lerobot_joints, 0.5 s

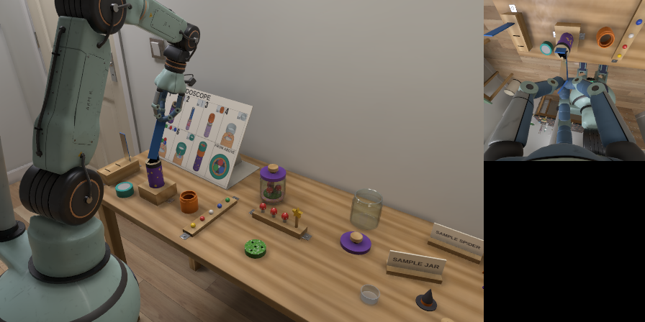R joints -15 12 95 13 78 129, 379 162 288, -29 19 -94, -48 -87 -2, 0, tips 0 -10 146, 6 4 145, -5 4 145. Torso joints 246. Base. Camera -307 -690 745, 68 54 -50, 61 -79 -2
{"j1.pos": -14.6, "j2.pos": 12.3, "j3.pos": 95.4, "j4.pos": 12.6, "j5.pos": 77.6, "j6.pos": 129.2, "grip.pos": 0, "thumb_x.pos": 0.0, "thumb_y.pos": -10.0, "thumb_z.pos": 145.8, "index_x.pos": 5.6, "index_y.pos": 3.8, "index_z.pos": 145.0, "middle_x.pos": -5.4, "middle_y.pos": 3.5, "middle_z.pos": 145.3, "t1.pos": 246.4, "forward.pos": 0.0, "left.pos": 0.0, "turn_left.pos": 0.0}

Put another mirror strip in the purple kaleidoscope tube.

{"j1.pos": -15.8, "j2.pos": 14.4, "j3.pos": 93.3, "j4.pos": 11.4, "j5.pos": 78.6, "j6.pos": 128.6, "grip.pos": 4, "thumb_x.pos": 0.0, "thumb_y.pos": 4.6, "thumb_z.pos": 137.7, "index_x.pos": -12.1, "index_y.pos": -7.0, "index_z.pos": 132.1, "middle_x.pos": 12.3, "middle_y.pos": -7.0, "middle_z.pos": 131.7, "t1.pos": 246.4, "forward.pos": -0.2, "left.pos": 0.1, "turn_left.pos": 0.0}
